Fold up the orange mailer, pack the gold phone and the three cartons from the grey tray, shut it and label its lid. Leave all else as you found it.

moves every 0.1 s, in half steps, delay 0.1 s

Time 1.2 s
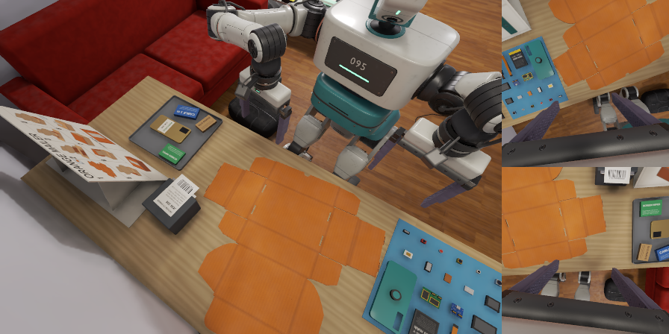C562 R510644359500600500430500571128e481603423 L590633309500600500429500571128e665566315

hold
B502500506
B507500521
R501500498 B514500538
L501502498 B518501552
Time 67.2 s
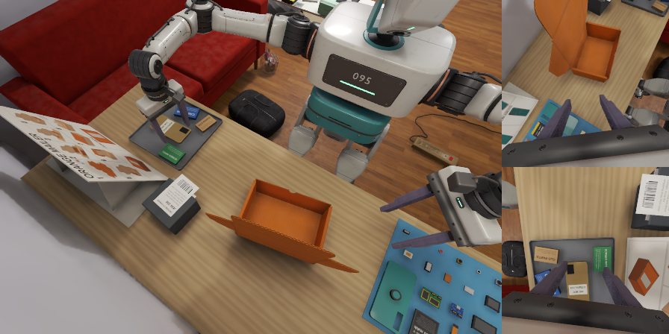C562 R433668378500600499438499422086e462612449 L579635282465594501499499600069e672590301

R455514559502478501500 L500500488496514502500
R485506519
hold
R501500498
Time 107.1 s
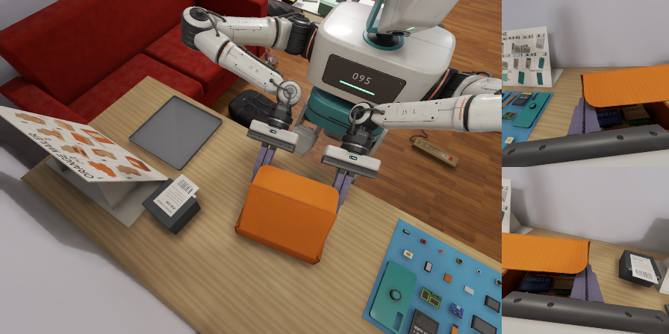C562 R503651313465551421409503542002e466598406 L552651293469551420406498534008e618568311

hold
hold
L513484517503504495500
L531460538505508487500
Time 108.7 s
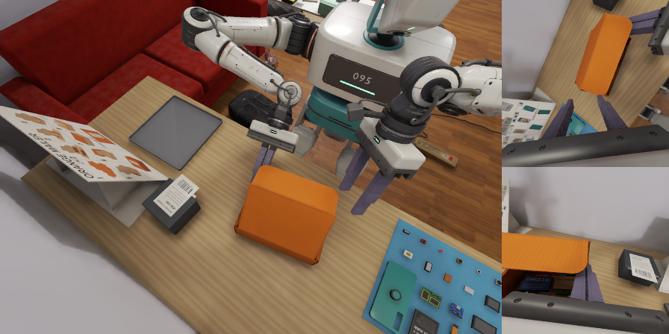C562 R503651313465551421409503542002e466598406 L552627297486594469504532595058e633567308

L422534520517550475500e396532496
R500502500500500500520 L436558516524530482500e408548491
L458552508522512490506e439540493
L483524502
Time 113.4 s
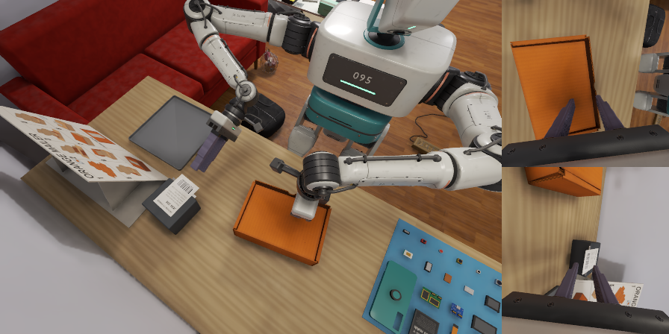C562 R461660333444545430472411465035e461609441 L537664307504599512535487593051e608591301

hold
L499504502503502499500
hold
hold
R487508483 L501474494492500507495
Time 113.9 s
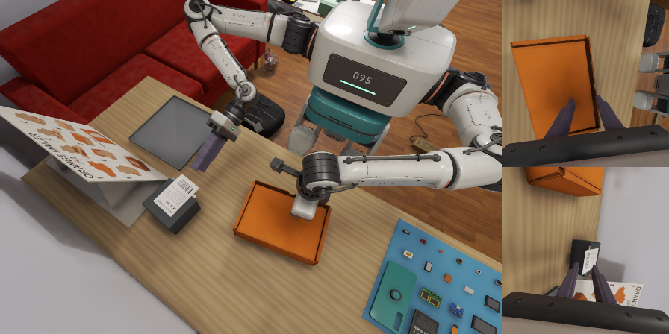C562 R461660333444545430472411465032e461609441 L537664306505599512535487593051e608591301

R474516469 L502446485479500516472e541452505
R475516467 L509444464485500526500e572462491
R478512474 L517464445496502535460e595496471
R483508474 L520478433505502540476e609518466
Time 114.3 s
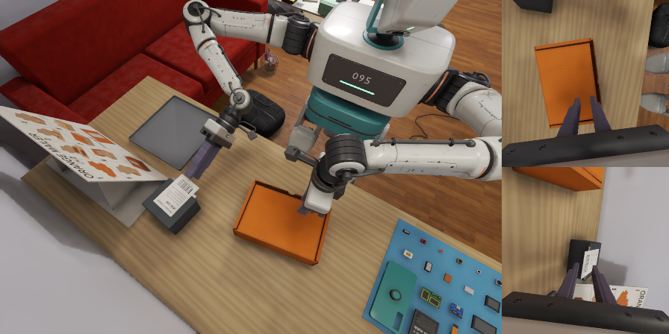C562 R456663326444545431472411465032e461609436 L538654299486599502536503593003e623585298

R484506479500500500468 L519482439507502536500
R490500490 L512490463503500523500
R497494498 L504498489501500507500
hold
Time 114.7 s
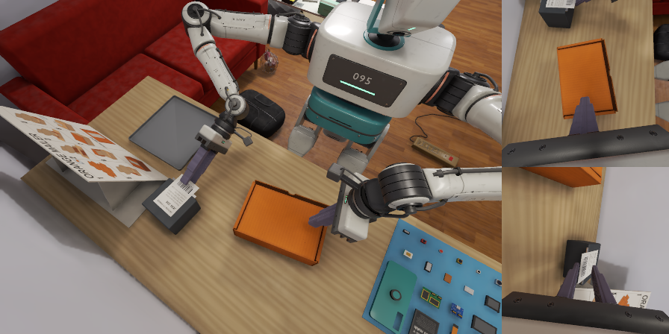C562 R454663323444545430472411465001e461609435 L541652291469595505536507593000e637589294

L500500500
hold
hold
hold
hold
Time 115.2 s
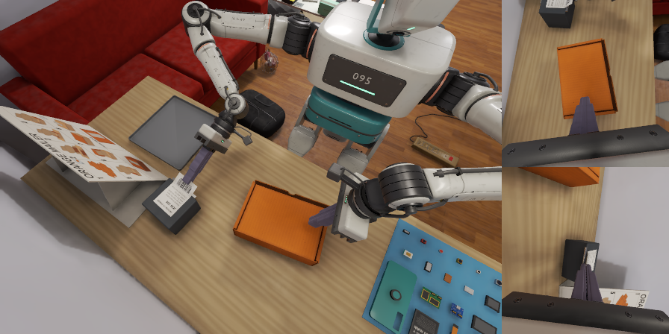C562 R453663323444544430472410465000e461609435 L541652290469595505536507593000e637589294

R507482508
R513458517e503480523
R526436531505500496500
R533424535511500493500
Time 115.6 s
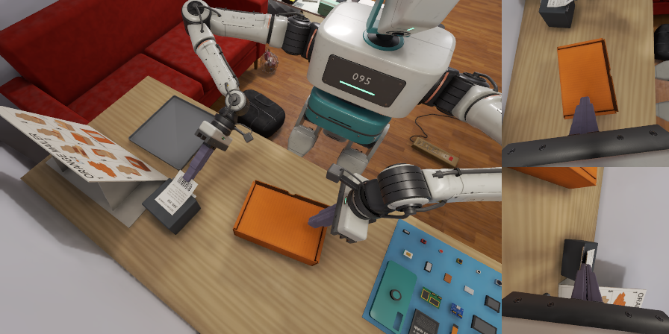C562 R456657326444545431472411464000e461606439 L541652290469595505536507593000e637589294

R553416524519494488500
R577416502523484483500
R603436469524472486500e512432459
R619462441518464489500e516432431
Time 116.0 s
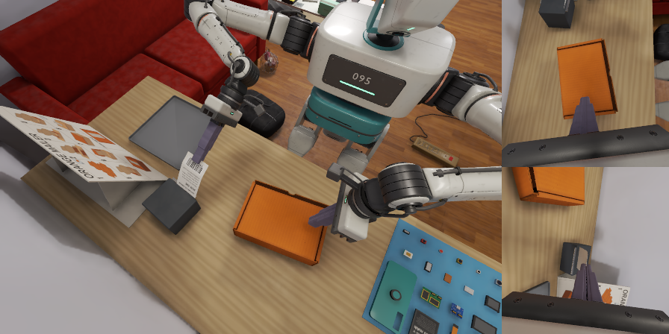C562 R469640329455560434467420450000e464594437 L541652291469595505536507593000e637589294

R624484432506468497500
R622498436495476501500
R619518441477488508500
R618532447464496514500
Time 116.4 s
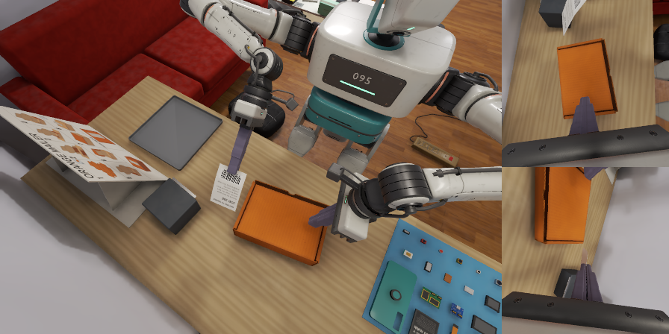C562 R496637315470562427478421442000e468586416 L541652290469595505536507593000e637589294

R618536450459498516500e552516341
R612532453460498514500e569530339
R573518473473498507500
R526504492
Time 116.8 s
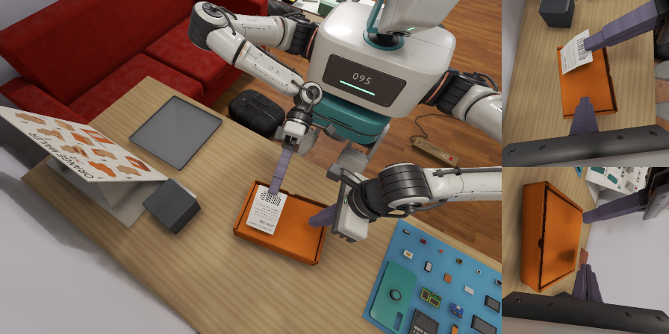C562 R522645304465534413488406468000e480591385 L541652290469595505536507593000e637589294

hold
hold
hold
hold
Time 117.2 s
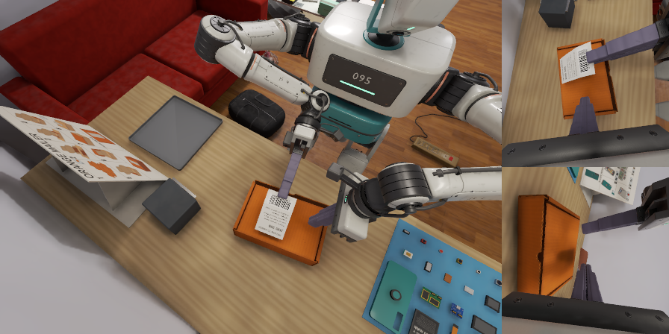C562 R522645304466534412488406469000e480591385 L541652290469595505536507593000e637589294

hold
R500498500
hold
hold
hold
